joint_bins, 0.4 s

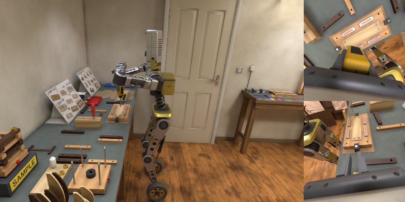R joints 39 87 -55 96 -35 79 -101, 340 -325 158, -7 83 -55, 100 9 0, 17. L joints 103 26 -82 119 100 -91 48, 338 30 260, 10 -10 -99, -72 -70 0, 42. Torso joints 464. Base. Camera 227 1566 742, -10 -93 -35, -99 9 5

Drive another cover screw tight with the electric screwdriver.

128 128 128 128 128 128 128 38 135 71 125 88 127 133 139 71 128 128 128 128
